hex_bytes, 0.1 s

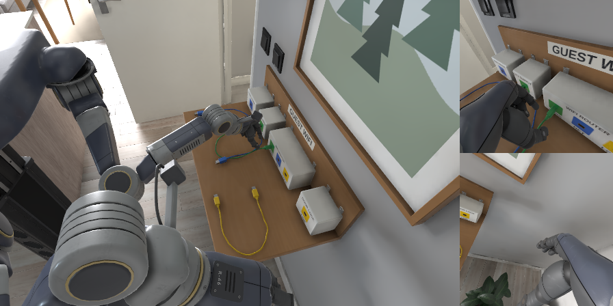R 12 419 86, 0 100 0, 100 0 -8, 96, tips 15 -12 123, 21 106 124, 4 106 125, -13 107 122, -28 104 102. L 100 681 623, 45 88 -12, -25 0 -97, 20, tips 15 -23 124, 15 -71 125, 6 -43 74, -10 -40 66, -21 -39 60. Base. Camera 766, 0 77 64, 100 0 0

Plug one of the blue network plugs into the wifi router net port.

8008008008008008000008008008008008008008008008008008008008008008007DE8187E97918028CECB8800800800800800800800800800800800800800800800800800800
